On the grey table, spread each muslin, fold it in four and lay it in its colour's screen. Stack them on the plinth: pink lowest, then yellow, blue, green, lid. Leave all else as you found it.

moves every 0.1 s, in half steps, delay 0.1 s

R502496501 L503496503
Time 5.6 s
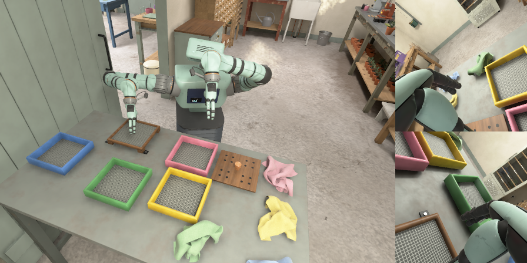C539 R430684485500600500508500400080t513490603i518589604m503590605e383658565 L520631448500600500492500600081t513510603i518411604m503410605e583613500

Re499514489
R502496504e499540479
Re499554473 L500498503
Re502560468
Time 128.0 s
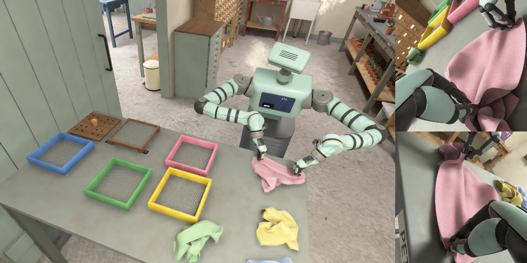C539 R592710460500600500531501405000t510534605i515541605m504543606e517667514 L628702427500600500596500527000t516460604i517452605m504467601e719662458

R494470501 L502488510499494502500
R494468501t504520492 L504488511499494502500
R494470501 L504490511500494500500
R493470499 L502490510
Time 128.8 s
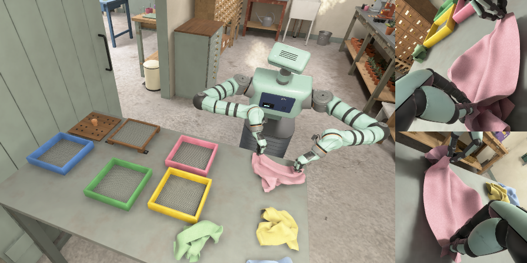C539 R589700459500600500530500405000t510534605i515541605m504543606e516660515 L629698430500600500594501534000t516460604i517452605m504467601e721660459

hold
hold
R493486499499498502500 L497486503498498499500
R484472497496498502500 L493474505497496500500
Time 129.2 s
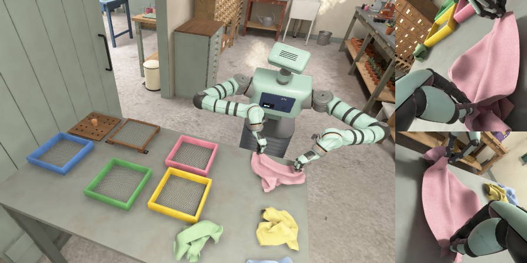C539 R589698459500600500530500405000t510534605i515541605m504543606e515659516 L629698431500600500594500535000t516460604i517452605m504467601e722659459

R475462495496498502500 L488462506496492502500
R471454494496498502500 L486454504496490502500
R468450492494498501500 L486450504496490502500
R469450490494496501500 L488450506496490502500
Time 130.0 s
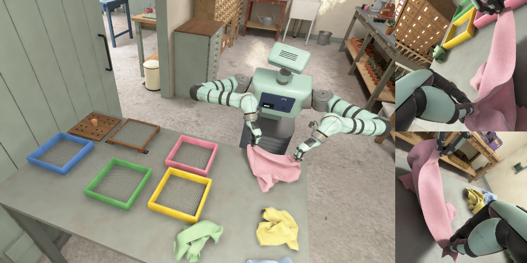C539 R577681455497600493534495406000t510534605i515541605m504543606e511650523 L624681431497600494588505547000t516460604i517452605m504467601e718651458

R473452483493498502500 L486452491493496502500
R478452477492498504500 L485452483493498502500
R479452475492500504500 L487452481493500502500
R479452475493500502500 L487452481492500504500
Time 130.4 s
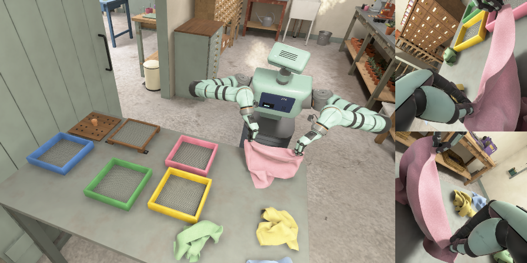C539 R570669450496599488536490407000t510534605i515541605m504543606e510646524 L621669428497599489586509550000t516460604i517452605m504467601e713645456

R479450475492500504500 L485452480492500504500
R479452475492500504500 L485452480492500504500
R479452475492500504500 L487452481492500504500
R477452474490502502500 L487452481492500504500
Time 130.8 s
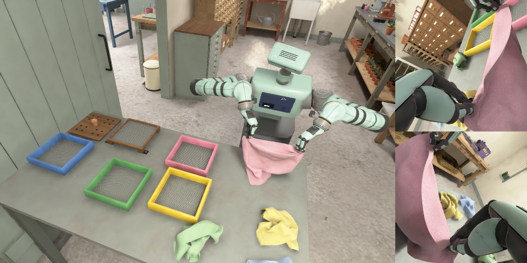C539 R566660445494598484536487408000t510534605i515541605m504543606e511644523 L618660424494599484586513549000t516460604i517452605m504467601e709643456

R477452474490502502500 L488452480492500501500
R479452475492500504500 L486452479492500501500
R479456475492500504500 L485454477492500504500
R480458471490500502500 L485458475491500505500
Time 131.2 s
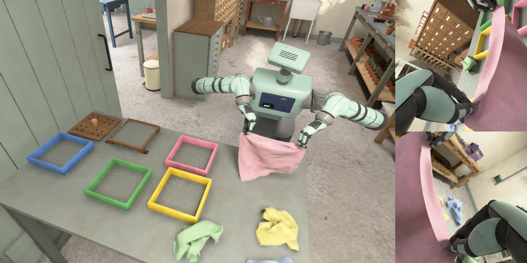C539 R560649438492597477536482409000t510534605i515541605m504543606e514641521 L614649418493597478586517548000t516460604i517452605m504467601e702639454

R482466462489500504500 L485466465489500504500
R483474455489500504500 L484474456488500506500
R482476452486500504500 L485478452486500504500
R484476453486502504500 L485478452486498504500
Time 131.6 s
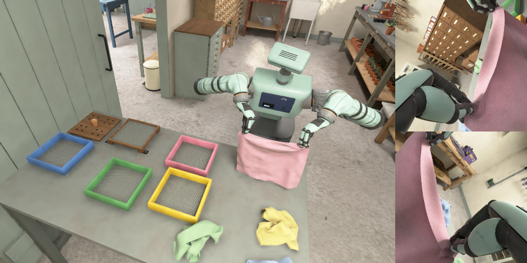C539 R556643430490595472537477410000t510535605i515541605m504543606e517640518 L610643411490595472585523547000t516461604i517452605m504467601e698639453

R484476453486502504500 L484476453486498504500
R484476456486500504500 L484476456486500504500
R486482466489500504500 L489482466489500504500
R492488478 L493486477492500504500
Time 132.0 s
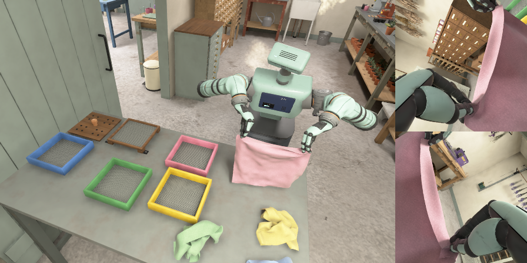C539 R552638417487592462538469413000t510535605i515540605m504544606e522641511 L606638398487592463584530545000t516461604i517452605m504467601e690639452

R498492490496500502500 L498492490
L500496500
R500496503
hold
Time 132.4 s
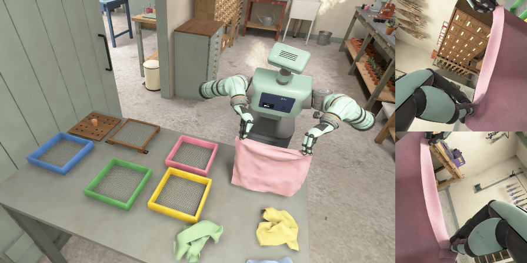C539 R551637415486591460538468413000t510535605i515540605m504544606e523641511 L605637396486591460584532544000t516461604i517452605m504467601e689639452

hold
hold
hold
hold
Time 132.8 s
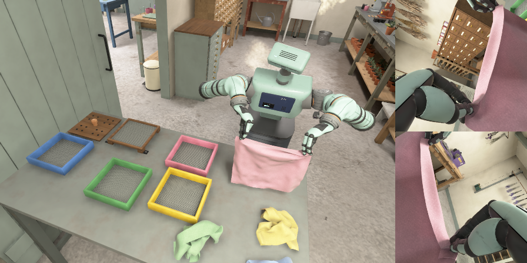C539 R551637415486591460538468413000t510535605i515540605m504544606e523641511 L605637396486591460584532544000t516461604i517452605m504467601e689639452

hold
hold
hold
hold
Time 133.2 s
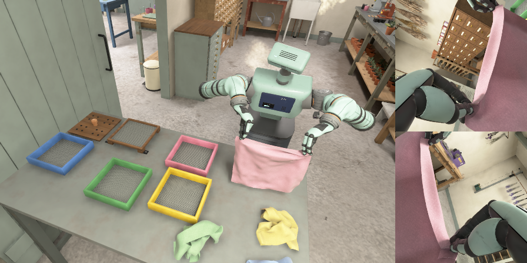C539 R551637415486591460538468413000t510535605i515540605m504544606e523641511 L605637396486591460584532544000t516461604i517452605m504467601e689639452

hold
hold
hold
hold
